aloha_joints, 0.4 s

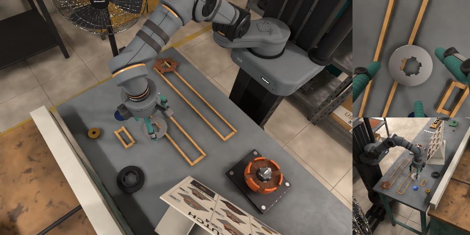R joints 34 -43 43 74 -23 86 11, 583 -15 55, -16 1 -99, 45 89 -7, 100. Torso joints 707. Base. Camera 787 338 752, -34 -39 -85, -79 62 3
[0.585, -0.743, 0.753, 1.287, -0.403, 1.497, 0.189, 0.78, 0.707, 0.000, 0.000, 0.000]

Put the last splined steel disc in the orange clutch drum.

[0.647, -0.832, 0.792, 1.330, -0.378, 1.385, 0.265, 0.78, 0.706, 0.000, 0.000, 0.000]
